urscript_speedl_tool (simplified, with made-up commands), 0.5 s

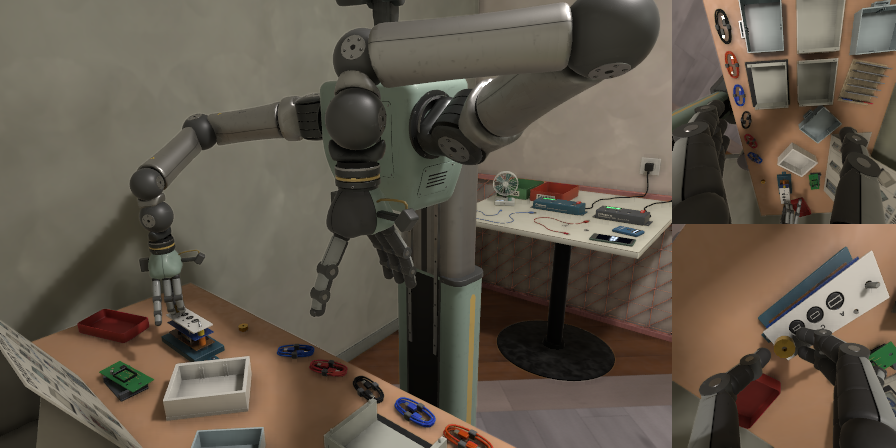R -440 546 1109, 1 100 1, 22 1 -98, 31, tips 0 -25 145, 23 23 147, 0 24 147, -23 100 131. L 21 296 626, 0 100 -1, -79 -1 -61, 126, tips 0 76 145, 23 -74 147, 0 -74 147, -23 -74 147. Base. Camera 645, -2 30 95, 100 5 0

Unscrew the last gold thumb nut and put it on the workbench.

right: speedl(in_tool([0.010, -0.009, 0.002, -0.01, 0.00, 2.17]), a=5)
right: rq_move(192)
right: set_thumb([0.000, 0.000, 0.000])
right: set_index([0.000, 0.000, 0.000])
right: set_middle([0.000, 0.000, 0.000])
right: set_ring([0.000, 0.000, 0.000])
left: speedl(in_tool([0.000, 0.000, 0.000, 0.00, 0.00, 0.00]), a=5)
left: rq_move(0)
left: set_thumb([0.000, 0.000, 0.000])
left: set_index([0.000, 0.000, 0.000])
left: set_middle([0.000, 0.000, 0.000])
left: set_ring([0.000, 0.000, 0.000])
set_base([0.000, 0.000, 0.000])
